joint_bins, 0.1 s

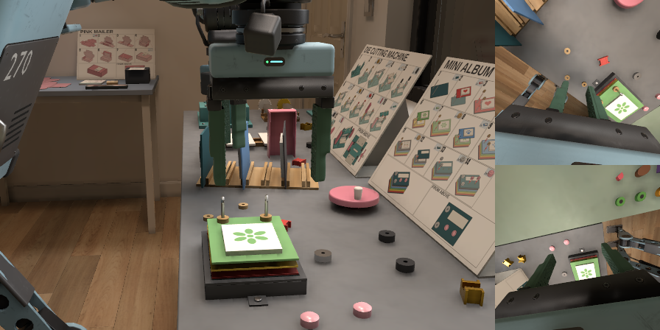R joints 127 69 -100 117 -87 89 -44, 436 -344 200, 1 -1 -100, -100 -4 -1, 87. L joints 129 17 -110 110 -85 70 -59, 417 27 146, 3 -2 -100, 50 -87 3, 34. Torso joints 417. Base. Camera 374 -842 348, 8 96 -27, 100 -8 0

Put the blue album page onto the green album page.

128 128 128 128 128 128 128 201 130 141 126 134 127 128 143 78 128 128 128 128
